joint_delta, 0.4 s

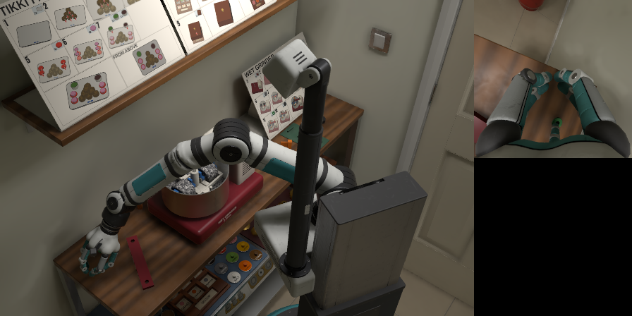R joints -67 52 80 48 29 28, 262 720 903, -16 54 -83, 99 6 -16, 85, tips 0 -16 147, 16 -5 147, 10 13 147, -64 99 129, -16 -5 146. Torso joints 701. Base. Camera -832 675 2286, 68 -28 -68, -37 -93 0

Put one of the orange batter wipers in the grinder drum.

R505456511462526540503t500499500i501500501m500500500r490501495l501500501 B500500500
